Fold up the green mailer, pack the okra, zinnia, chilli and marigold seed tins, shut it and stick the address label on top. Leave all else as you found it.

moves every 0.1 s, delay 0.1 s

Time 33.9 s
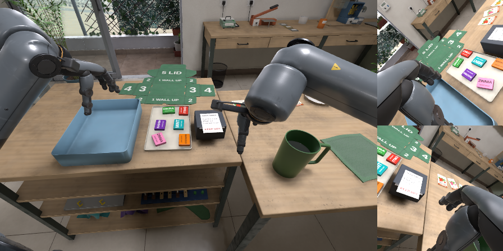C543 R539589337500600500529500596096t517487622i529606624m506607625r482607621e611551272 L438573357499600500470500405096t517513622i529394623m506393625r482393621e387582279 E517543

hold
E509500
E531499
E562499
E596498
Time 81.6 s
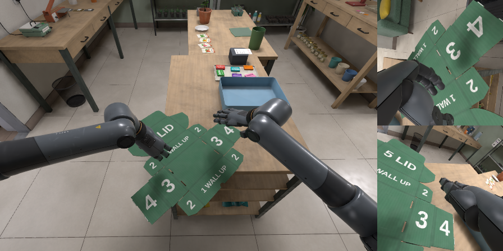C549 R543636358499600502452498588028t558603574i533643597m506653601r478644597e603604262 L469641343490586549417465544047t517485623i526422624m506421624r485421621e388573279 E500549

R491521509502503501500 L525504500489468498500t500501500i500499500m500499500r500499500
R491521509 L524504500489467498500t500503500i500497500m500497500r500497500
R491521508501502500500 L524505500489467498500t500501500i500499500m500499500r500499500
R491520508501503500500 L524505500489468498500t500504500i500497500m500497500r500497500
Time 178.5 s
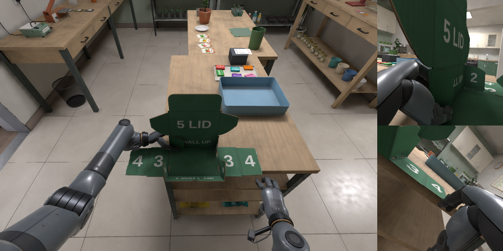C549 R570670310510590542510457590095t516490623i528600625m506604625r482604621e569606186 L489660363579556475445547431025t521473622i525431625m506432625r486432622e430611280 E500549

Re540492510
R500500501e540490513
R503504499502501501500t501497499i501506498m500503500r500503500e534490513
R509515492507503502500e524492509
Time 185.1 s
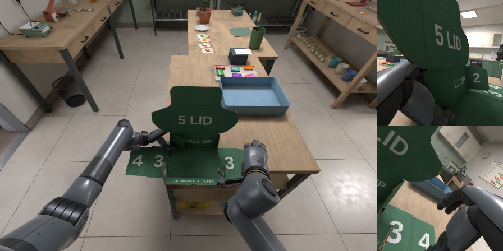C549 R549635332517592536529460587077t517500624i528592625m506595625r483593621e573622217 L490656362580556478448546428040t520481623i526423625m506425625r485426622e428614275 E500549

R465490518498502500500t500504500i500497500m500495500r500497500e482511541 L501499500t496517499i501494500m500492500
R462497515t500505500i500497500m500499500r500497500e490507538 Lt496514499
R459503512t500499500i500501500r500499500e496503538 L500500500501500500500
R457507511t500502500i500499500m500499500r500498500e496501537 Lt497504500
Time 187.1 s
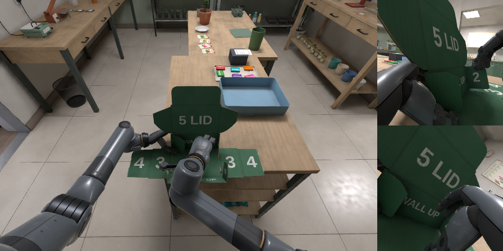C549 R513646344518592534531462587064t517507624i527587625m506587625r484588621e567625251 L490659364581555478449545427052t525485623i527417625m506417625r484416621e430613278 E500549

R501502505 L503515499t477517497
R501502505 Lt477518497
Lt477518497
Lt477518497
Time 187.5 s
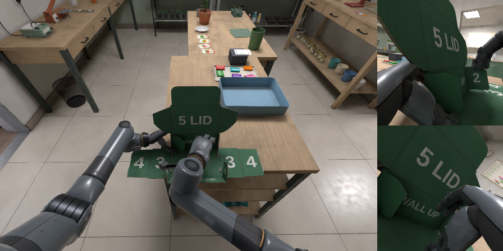C549 R513647344518592534531462587064t517507624i527587625m506587625r484588621e566625251 L490659364581555478449545426054t524488623i527417625m506417625r484416621e430613278 E500549

hold
R501502503 Lt477518496
R502506502 L503515497505499501500
R503512502 L502513496509499501500
R504514502 L502513496511500500500t477517496
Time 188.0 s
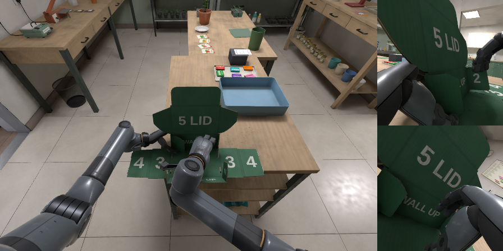C549 R514648344518592534531462587064t517507624i527587625m506587625r484588621e567625251 L490658364581556480450547427055t523489623i527417625m506417625r484416621e429613277 E500549

R504514502 L502512497510500500500t477517496
R504514502 L501512497510499501500t477516496
R506513502 L501512497510499501500t478515496e500505492
R514509502 L501513498508499501500t479514496e500503496
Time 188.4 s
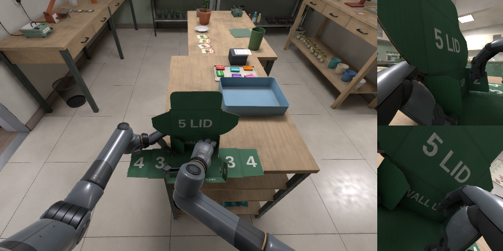C549 R515653344518592534531462587064t517507624i527587625m506587625r484588621e568625250 L490658363581557486449555433055t522489622i527417625m506417625r484416621e429615275 E500549

R523506503 Lt479514496
R528503504e523496493 Lt480512496
R526502504
R505500502
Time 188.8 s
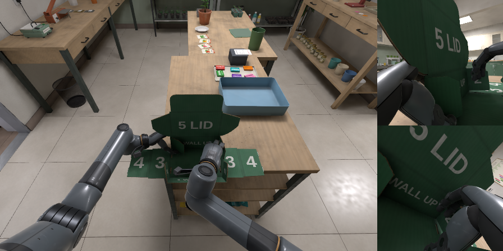C549 R525655344518592534531462587064t517507624i527587625m506587625r484587621e574624247 L491657362580558488449557435055t521489621i527417625m506417625r484416621e428616273 E500549

R482495501 L500514502503500500500
R479482500500499500500
R490470500
R500464501e498500505
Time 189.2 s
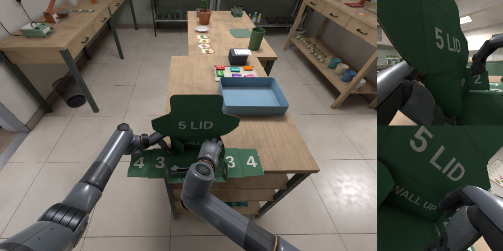C549 R520647343517592534530462587064t517507624i527587625m506587625r484587621e573624248 L491657362580558488449557435055t521489621i527417625m506417625r484416621e428616273 E500549

R503464501e498499507
R502477502
L499514501
R500501504
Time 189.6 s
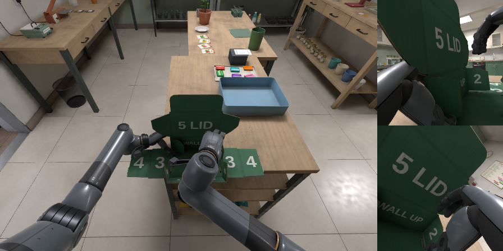C549 R521636342517592534530462587064t517507624i527587625m506587625r484587621e572624249 L491657362580558488449557435055t521489621i527417625m506417625r484416621e428616274 E500549

hold
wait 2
R499503504
hold
hold
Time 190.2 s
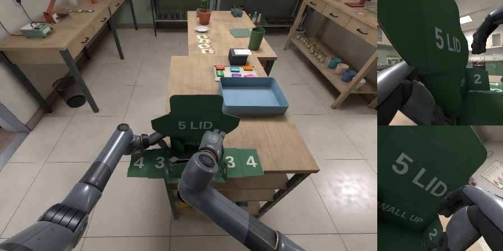C549 R521636342517592534531462587064t517507624i527587625m506587625r484587621e572624250 L491657362580558488449557435055t521489621i527417625m506417625r484416621e428616273 E500549

hold
R525495496t500496500i500503500m500503500r500503500
R549488487
R559487482t500493500i501506500m500507500r499506500e544488465
R557492480t500497500i500503500m500503500r500503500e545482461
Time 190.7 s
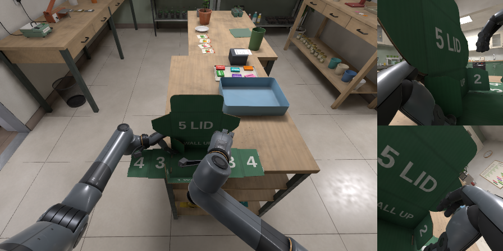C549 R534632338517592534530462587069t517504624i527590625m506590625r484590621e584621240 L491657362580558488449557435055t520489621i527417625m506417625r484416621e428616273 E500549

R552505475501498504500t500494500i501506500m500506500r499506500e547471446
R547517470503495508500i500503500r500504500
R544526466505493509500t500494500i501506500m500506500r499506500
R541530465505493509500i500503500r500503500
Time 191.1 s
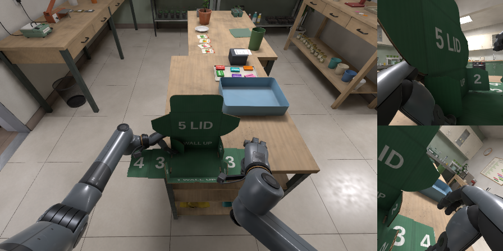C549 R555635325508592538529461588082t517498624i528596625m506596625r483596621e604604213 L491657362580558488449557435055t520489621i527417625m506417625r484416621e428616273 E500549

R538534466505493509500t500495500i501505500m500505500r500505500
R535538468505493508500
R526549477504495500500t500495499i500505499m500505500r499506500e471495461
R516560487504498491500m500504500e466520482
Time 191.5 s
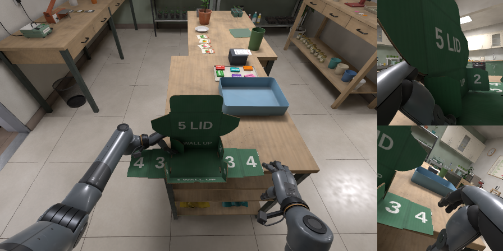C549 R571649310493589546524457587093t517492623i529602625m506601625r483601621e601590191 L491657362580558488449557435055t520489621i527417625m506417625r484416621e428616273 E500549

R509566496505499487500t500496499i500504499m500505500r500505500e481527506
R506563499505499487500
R503539501503499492500t500498499
hold
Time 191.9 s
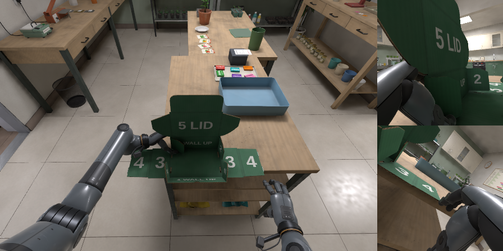C549 R575674307508585552514447584096t516488622i529604624m506606625r482607621e597599195 L491657362580558488449557435055t520489621i527417625m506417625r484416621e428616273 E500549

R499502503 L499514502
hold
R500501504
R500503509 L499513502
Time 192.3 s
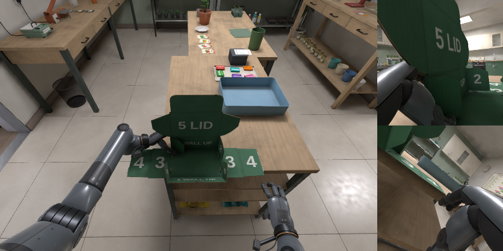C549 R575675307508585553514447584096t516487622i529604624m506607625r482607621e597599196 L491657362580558488449557435055t520489621i527417625m506417625r484416621e428616273 E500549

R499504514
R499504517
R500504516 L499512502
R500501518
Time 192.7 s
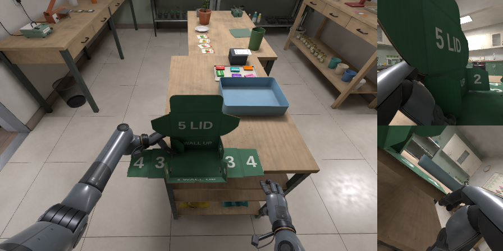C549 R575676311508585552514447584096t516487622i529604624m506607625r482607621e596602198 L491657362580558488449557435055t520489621i527417625m506417625r484416621e428616273 E500549

R500497518
R500489514
R499482507
R497474503501498503500
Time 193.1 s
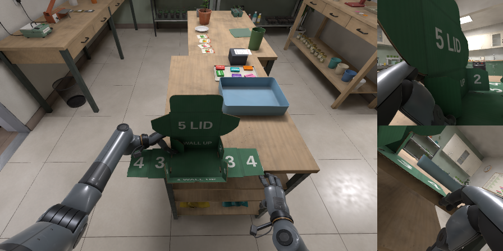C549 R575674317508585552514447584096t516487622i529604624m506607625r482607621e594604200 L491657362580558488449557435055t520489621i527417625m506417625r484416621e428616273 E500549

R495469503501496507500i500503499
R491469505498492510500
R487472507496488511500i500504499
R483474508496486512500
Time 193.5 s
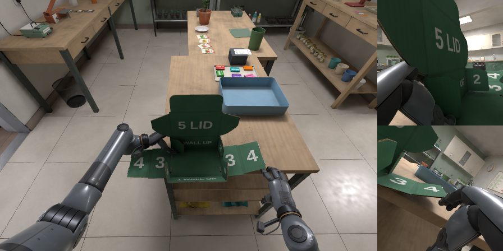C549 R572660318494586551512450585096t516487622i529605624m506607625r482607621e599598196 L491657362580558488449557435055t519489621i527417625m506417625r484416621e428616273 E500549

R482479508496486513500i500503499
R482485509494489514500
R482492509493491515500
R482497508492492515500
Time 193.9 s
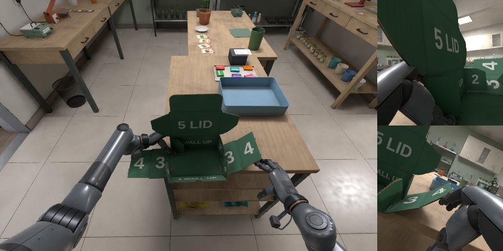C549 R563651320469585542505458590096t516487622i529607623m506607625r482607621e608593203 L491657362580558489450557435055t519488621i527417625m506417625r484416621e428616273 E500549

R482499508492493515500
R481500508492493514500
R478500509492494513500i500499500
R471500508492500508500
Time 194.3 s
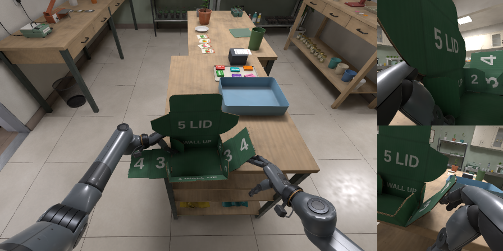C549 R554650321447580528504469595096t516487622i529608623m506607625r482607621e613592211 L491657362580558489449557435055t519488621i527417625m506417625r484416621e428616273 E500549

R466500507492508502500e534470558
R472502504493515497500e521481549
R478505501496518496500i500499501
R478505500498519497500
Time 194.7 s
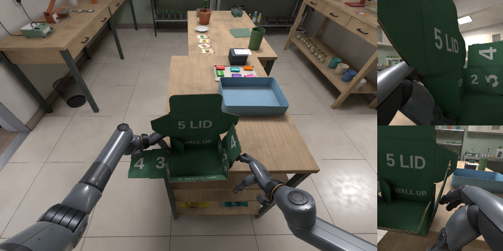C549 R543650323447580527516478596096t516487622i529607623m506607625r482607621e621585227 L491657362580558488449557435055t519489621i527417625m506417625r484416621e427616273 E500549

R478504501499519497500
R485504502499513498500
R493502503499505499500i500497501
R498502503
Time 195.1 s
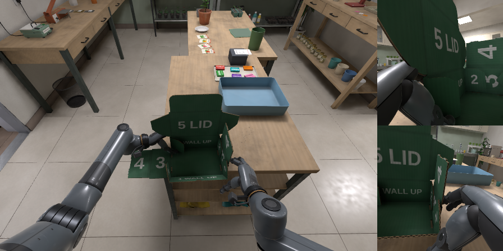C549 R536651322458582538538479590096t516487622i529608623m506607625r482607621e614597228 L491657362580558489449557435055t518488621i527417625m506417625r484416621e428616273 E500549

hold
hold
Ri500498501
R499501504
R500500516499499497500i500497501e501501515 L499513501504500500500
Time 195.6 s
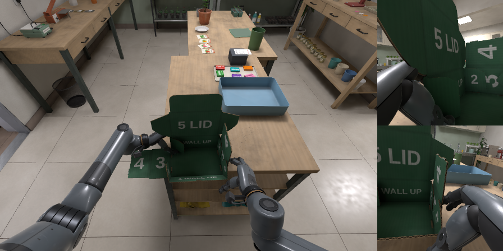C549 R536651323458583538539479590096t516487622i529607623m506607625r482607621e614598228 L491657362580558489449557435055t518488621i527417625m506417625r484416621e428616273 E500549

R500499532497499494500e499505530 L499513501505500500500
R501498543496499493500i500499500e497506538 L499513501506500500500
R500497543496499493500e495505538 L499513500506500500500
R500498530498499495500i500501499e496502526 L499513500505500500500
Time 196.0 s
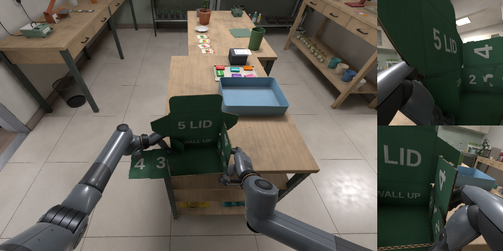C549 R537650337466588534536479591096t516487621i529604624m506607625r482607621e613600242 L491657362580559492449560438053t518487620i527417625m506417625r484416621e428616272 E500549

Rt501501501 Lt492507502i500503500m500502500r500504500
R500502504i500500499 Lt498495502i499509499m500505499r501506500
Ri500497501 Lt499485501i499514498m500507498
Ri499495502 Lt498486500i499513499m500506499
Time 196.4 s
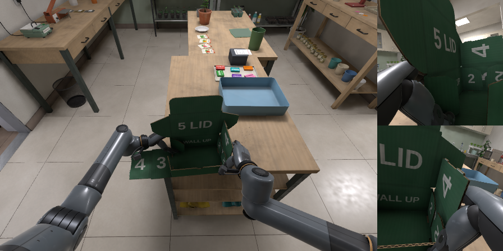C549 R537650339467588533535479591096t517487622i529604623m506607625r482607621e612600245 L490658362580560493449561439044t521481622i527420624m506420624r485421621e428616272 E500549

Ri499493503 Lt497487498i499515498m500508499r500503500
R500500501500500499500i499493503 Li499513498m500508499r500505500
R501493500505500494500i500495501 Lt499500500i500503500m500501500r500502500
R502484501512501487500i500497500 L501504498t501500500i500501500r500501500
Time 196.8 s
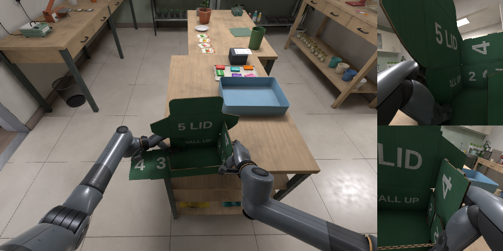C549 R537649339470589536535475590096t517487622i528598626m506607625r482607621e612600244 L490660361580559493450562439025t521470621i526427624m506430623r485426621e429616271 E500549

R503479503515501484500i500500499 L501505499t500501500i500499500m500496501r500499500
R504478503515501483500i501506498 Lt500503500i500499499m500497500r500498500
R503485502511500488500t500502500i501509497 L502504499t499505501i500499500m500497500r500497500
Ri501511497 Lt498508501i500498500m500495500r500495500
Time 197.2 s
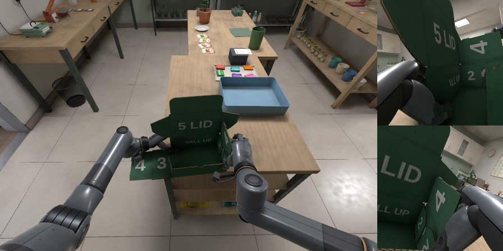C549 R539641340489585552528452583096t517486621i528595627m506607625r482607621e611602244 L490660362581559494450562440027t523468621i526424624m506425623r485424621e429616271 E500549

R501499501i501511497 Lt497518503i501491501m500490501r499491500
R500500501t500503501i501510497 Lt494527503i501488501m500491501r499491500
Ri501507497 Lt492533502i501488500m500493501
Ri501505498 Lt491536500i501492499
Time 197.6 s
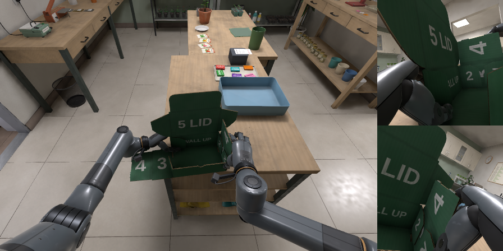C549 R539640341490584554527450582096t517486621i529607623m506607625r482607621e610602244 L491659362581559494450563440043t522473622i527413625m506415624r484414621e429616272 E500549

Lt491538498i500498499
L498510496t491539497i500503500m500499500
Rt501503501i500499500 Lt491539496
Ri500498501 Lt491540495
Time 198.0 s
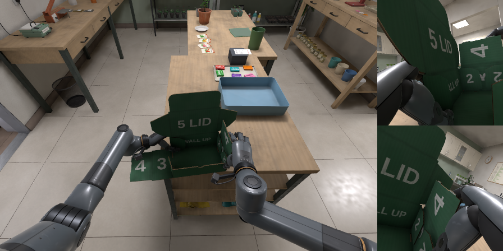C549 R539640341490584554527450582096t517486621i530610622m506607625r482607621e610602244 L491658363581558494450563440050t519480623i527412624m506414624r484413621e429616273 E500549

Ri500498501 L496514495t491541493
Rt501504501i500498501 Lt491541493
Ri500497501 Lt491539493
Ri500497501 Lt492536494
